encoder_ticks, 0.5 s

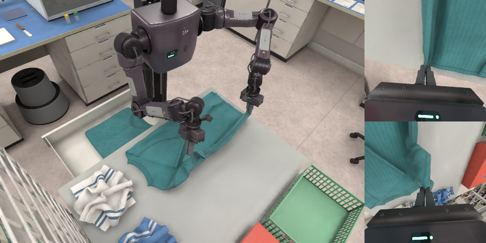R joints 20 5 -7 111 -32 -115 -58, 538 -221 953, 35 -31 -88, 94 9 34, 3. L joints 98 54 -112 108 -69 -9 62, 489 247 868, 19 2 -98, -97 -15 -19, 3. Torso joints 705. Base. Camera 887 -594 1816, -45 41 -79, 60 80 7
2279,2104,1966,3316,1679,738,1390,3,3168,2661,777,3280,1268,1940,2753,3,705,0,0,2048

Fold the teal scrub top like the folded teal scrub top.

2143,2203,1918,3489,1850,740,1387,0,3164,2719,761,3395,1293,1837,2788,6,705,0,0,2048
